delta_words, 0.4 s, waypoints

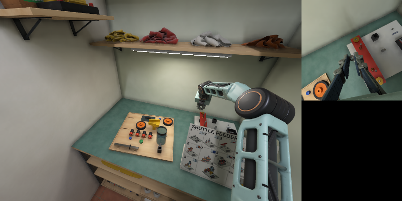R 398 540 701, 27 85 44, 85 0 -52, 16. Base. Camera 756, 0 56 83, 100 0 0

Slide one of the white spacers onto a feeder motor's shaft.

R right 61 down 27 away 24 tipaway 1 ccw 2 close 16 B500500500
